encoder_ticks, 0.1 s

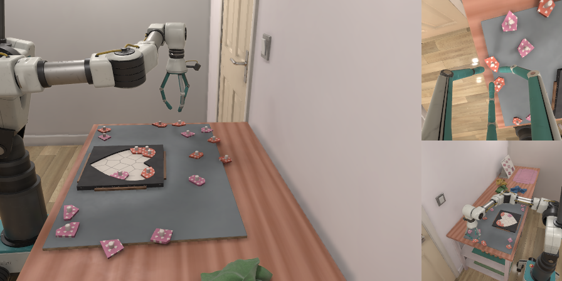R joints 104 5 -81 85 92 -99 -147, 622 127 85, 1 0 -100, -68 -73 0, 41, tips 0 -27 199, 23 14 199, -24 14 199. Torso joints 208. Base. Camera 568 -1174 535, 14 90 -42, 99 -13 4
3230,2101,1121,3013,3092,920,378,41,0,-27,199,23,14,199,-24,14,199,208,0,0,2048

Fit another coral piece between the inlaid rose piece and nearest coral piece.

3219,2121,1116,3034,3084,926,377,41,0,-27,199,24,14,199,-24,13,199,208,0,0,2048
